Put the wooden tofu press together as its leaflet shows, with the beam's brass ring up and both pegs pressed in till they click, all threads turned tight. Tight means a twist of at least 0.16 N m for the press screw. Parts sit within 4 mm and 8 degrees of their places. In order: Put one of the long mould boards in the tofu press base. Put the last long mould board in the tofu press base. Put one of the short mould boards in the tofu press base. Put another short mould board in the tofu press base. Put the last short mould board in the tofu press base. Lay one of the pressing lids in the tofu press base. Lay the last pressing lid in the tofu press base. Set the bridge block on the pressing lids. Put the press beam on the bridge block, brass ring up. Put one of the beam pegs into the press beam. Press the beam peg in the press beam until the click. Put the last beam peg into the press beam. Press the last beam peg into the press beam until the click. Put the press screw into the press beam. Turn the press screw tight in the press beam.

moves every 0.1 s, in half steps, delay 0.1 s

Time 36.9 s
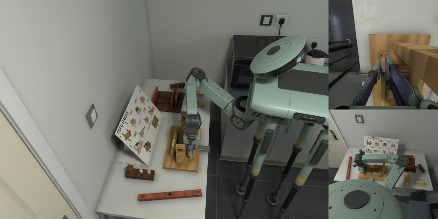C543 R521780460499600500401499516009e534719550

R504514502499500498500
R505510504
R508510504498500497500
hold
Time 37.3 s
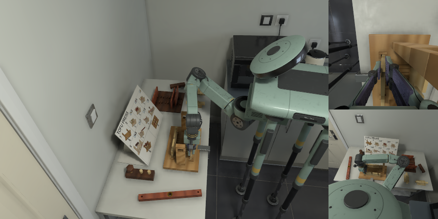C543 R521780460498600499401498516009e534719550

R508510501
hold
R503502500
R500502500
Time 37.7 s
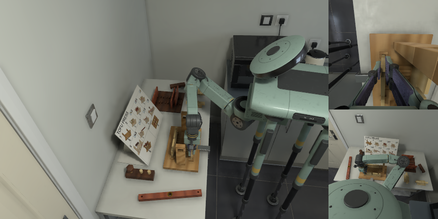C543 R522781461499600499401499516009e534720551

R497504500
R496506498502500499500
R496506498
hold
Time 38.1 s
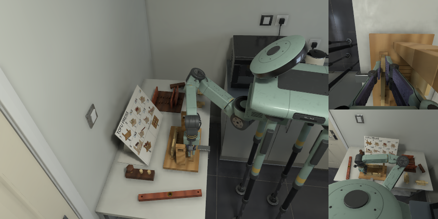C543 R521782460500600500401500516009e533720550

hold
R499502498498500501516
hold
R500500500
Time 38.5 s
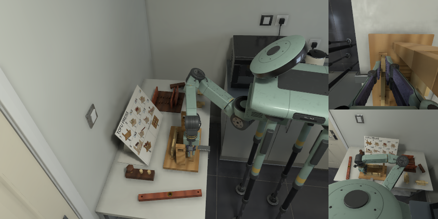C543 R521782460500600500401500516013e533720550

hold
hold
hold
R500478500
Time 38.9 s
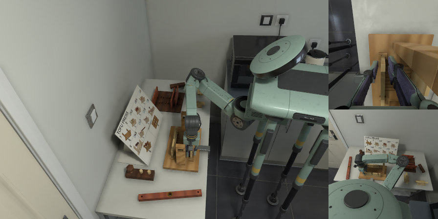C543 R521782460500600500401500516025e533720550

R500456503500500500505
R493446518
R484450535
R471454562
